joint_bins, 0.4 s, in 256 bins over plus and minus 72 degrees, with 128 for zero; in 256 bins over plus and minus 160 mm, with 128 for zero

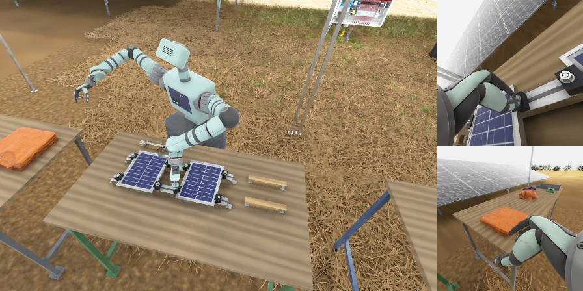R joints 120 118 -119 111 -112 32 -100, 517 -471 191, 49 50 -71, 71 -70 -1, 35, tips 13 7 105, 13 71 105, 5 36 62. L joints 122 87 -129 122 -147 83 -87, 484 386 80, 3 3 -100, -65 -76 -4, 2, tips 13 -30 104, 13 -50 105, 6 -38 52. Torso joints 206. Base. Camera 821 941 966, -54 -47 -70, -67 74 3

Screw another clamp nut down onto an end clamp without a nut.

128 128 129 128 129 129 127 110 128 128 128 128 128 128 128 128 128 122 153 133 128 141 73 73 0 127 128 128 128 128 128 128 128 128 127 128 128 128
